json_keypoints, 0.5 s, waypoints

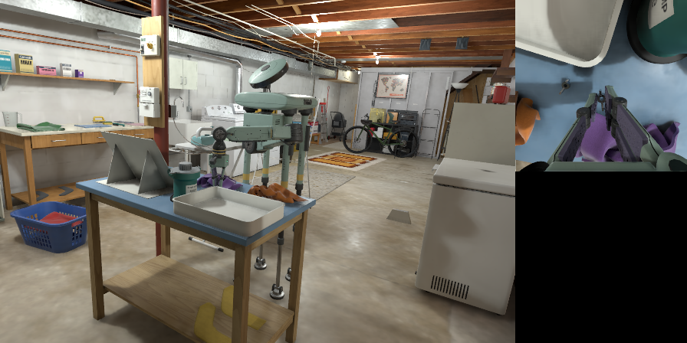R 642 52 55, 0 0 -100, 27 -96 0, 12. Base. Camera 1850 999 478, -83 -50 -22, -53 85 5
{"arm": {"points": [641.5, 51.7, 174.9, 637.5, 67.1, 54.9, 646.2, 36.3, 54.9]}, "base": [0.0, 0.0, 0.000]}

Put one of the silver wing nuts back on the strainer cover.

{"arm": {"points": [667.0, 26.3, 282.3, 668.0, 37.2, 162.3, 666.4, 16.0, 162.3]}, "base": [-0.1, 0.2, 0.000]}
